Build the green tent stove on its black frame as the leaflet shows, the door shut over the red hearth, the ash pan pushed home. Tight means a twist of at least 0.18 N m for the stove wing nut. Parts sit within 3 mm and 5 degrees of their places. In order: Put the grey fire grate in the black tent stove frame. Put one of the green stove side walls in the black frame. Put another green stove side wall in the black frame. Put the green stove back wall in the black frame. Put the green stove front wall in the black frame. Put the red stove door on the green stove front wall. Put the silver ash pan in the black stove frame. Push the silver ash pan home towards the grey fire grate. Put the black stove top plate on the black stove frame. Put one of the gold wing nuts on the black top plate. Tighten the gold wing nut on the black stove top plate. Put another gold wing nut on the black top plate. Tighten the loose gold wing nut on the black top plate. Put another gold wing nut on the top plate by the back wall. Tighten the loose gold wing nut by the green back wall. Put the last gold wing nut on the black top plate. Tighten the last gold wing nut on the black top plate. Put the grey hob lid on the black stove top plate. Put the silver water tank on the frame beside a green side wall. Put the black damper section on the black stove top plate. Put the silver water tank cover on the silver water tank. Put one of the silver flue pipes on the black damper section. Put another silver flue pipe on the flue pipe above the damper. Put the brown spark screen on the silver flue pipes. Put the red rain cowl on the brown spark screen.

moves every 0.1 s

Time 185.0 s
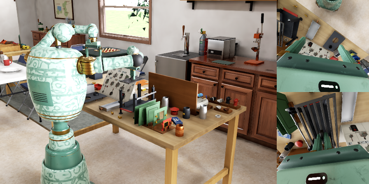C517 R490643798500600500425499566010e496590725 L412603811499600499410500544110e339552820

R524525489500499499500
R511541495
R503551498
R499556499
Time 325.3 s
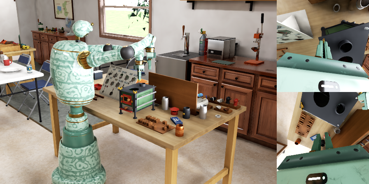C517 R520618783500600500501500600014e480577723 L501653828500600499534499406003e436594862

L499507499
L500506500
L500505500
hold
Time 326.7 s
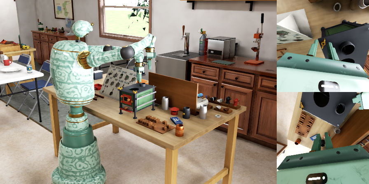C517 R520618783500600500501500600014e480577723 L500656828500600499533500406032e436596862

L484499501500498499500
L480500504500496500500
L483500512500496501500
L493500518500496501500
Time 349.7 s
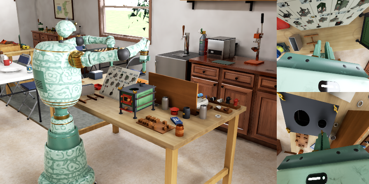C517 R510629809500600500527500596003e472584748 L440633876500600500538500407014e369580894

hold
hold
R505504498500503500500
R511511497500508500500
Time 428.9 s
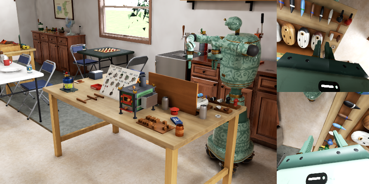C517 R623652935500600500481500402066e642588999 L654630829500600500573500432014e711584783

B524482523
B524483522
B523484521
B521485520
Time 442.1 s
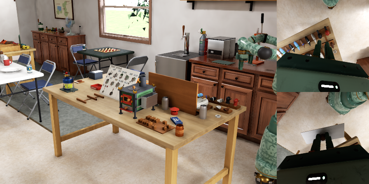C517 R764638917500600500534500406017e814586971 L708630826500600500512500401014e722584754

B500501500
B500503499
B499506498
B499508498
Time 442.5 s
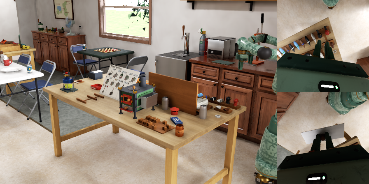C517 R764638916500600500533500406017e814586970 L708630825500600500512500401014e721584753

B499510498
B499512497
B499514496
B499516496
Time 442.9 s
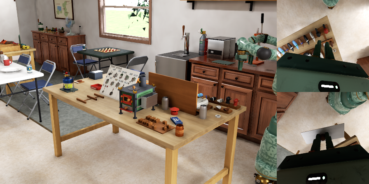C517 R762638912500600500532500405017e813586965 L705630821500600500511500401014e719584750

B498518496
B498521495
B498523494
B498525494
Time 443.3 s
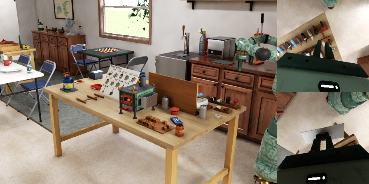C517 R760638905500600500531500405017e811586958 L702630814500600500510500400014e714584744

B497527494
B497528493
B497530492
B497533492
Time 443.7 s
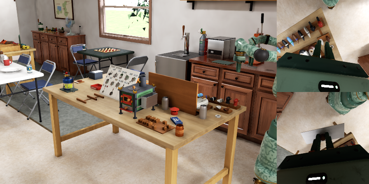C517 R757638895500600500529500404017e809586947 L697630806500600500507500400014e708584735

B497535492
B497536491
B497537491
B497540490
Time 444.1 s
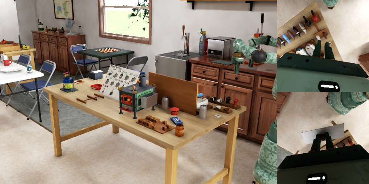C517 R752638882500600500526500404017e806586934 L689630795500600500505500400014e699584724

B496542490
B496543489
B496544489
B496546488
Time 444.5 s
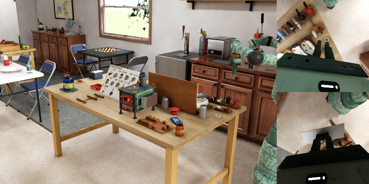C517 R746638867500600500523500403017e802586917 L681630782500600500502500400014e688584711

B496547489
B496549488
B496550488
B496551487
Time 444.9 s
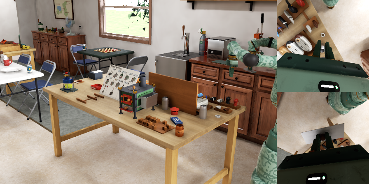C517 R738638851500600500520500402017e796586899 L670630768500600500498500400014e675584698

B496553487
B495553487
B495555487
B495555486
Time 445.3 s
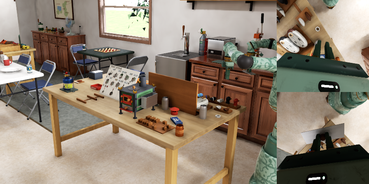C517 R730638834500600500516500401017e789586880 L658630753500600500494500400014e661584683

B495557486
B495557486
B496558486
B496558486
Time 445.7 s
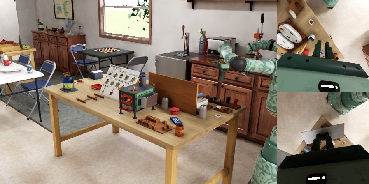C517 R720638815500600500512500401017e781586859 L645630738500600500490500401014e645584667

B495559486
B495560485
B495559485
B495560485
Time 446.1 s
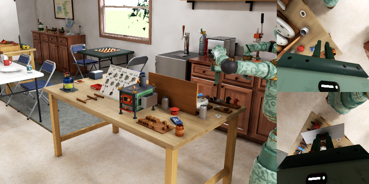C517 R709638797500600500508500400017e772586838 L631630723500600500486500401014e627584653

B495561485
B495561485
B495560485
B495561485
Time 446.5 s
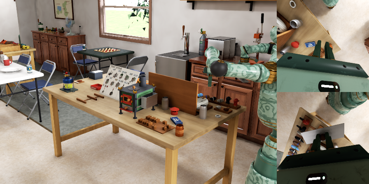C517 R696638778500600500503500400017e761586817 L615630708500600500481500402014e608584638

B495560485
B495561485
B495561485
B495560485
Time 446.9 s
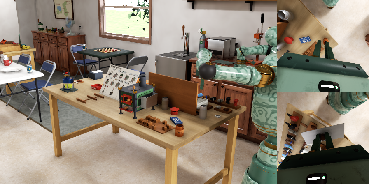C517 R683638761500600500499500400017e750586796 L599630694500600500477500403014e589584624

B495560486
B495560486
B495558486
B495557485
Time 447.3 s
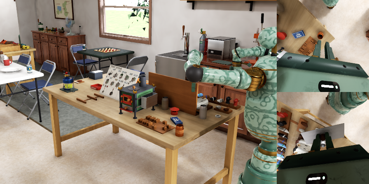C517 R670638744500600500494500400017e738586776 L583630681500600500473500404014e570584611

B495557486
B495556486
B495555486
B495555486
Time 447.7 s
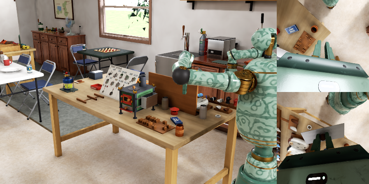C517 R657638729500600500490500400017e726586758 L567630669500600500469500405014e551584600

B496553487
B496552488
B496551488
B495550488
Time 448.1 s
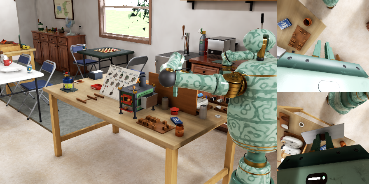C517 R644638715500600500487500401017e714586742 L552630659500600500465500406014e533584591

B496550487
B496548488
B496545489
B496545489
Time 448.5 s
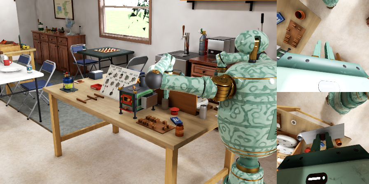C517 R631638703500600500483500401017e702586727 L538630650500600500462500407014e517584582

B496543489
B496542490
B496540490
B497538491
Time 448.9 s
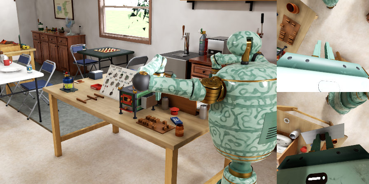C517 R620638693500600500480500402017e692586714 L525630643500600500459500409014e502584575

B497537491
B497535492
B497533492
B497531492
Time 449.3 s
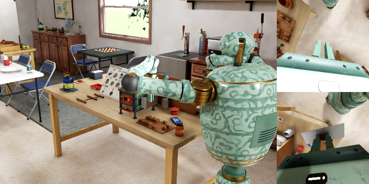C517 R611638684500600500478500403017e683586704 L514630637500600500457500410014e489584570

B498528493
B498526493
B498525494
B498524494
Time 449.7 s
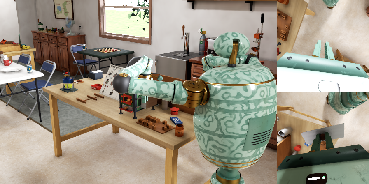C517 R604638679500600500476500403017e676586696 L506630633500600500455500411014e479584566

B498521495
B498518495
B498517496
B498515496
